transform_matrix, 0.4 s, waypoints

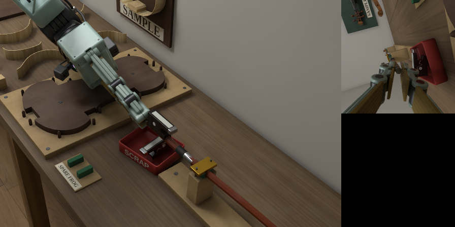R 955 -168 77, 0 -99 -16, 40 15 -90, 13. Camera 547 -731 657, 51 58 -64, 78 -62 5
matrix: -0.915 0.404 -0.004 0.955 0.069 0.146 -0.987 -0.168 -0.398 -0.903 -0.162 0.077; gripper: 0.013

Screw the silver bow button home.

matrix: -0.970 -0.244 0.000 0.955 -0.044 0.173 -0.984 -0.168 0.240 -0.954 -0.179 0.075; gripper: 0.025
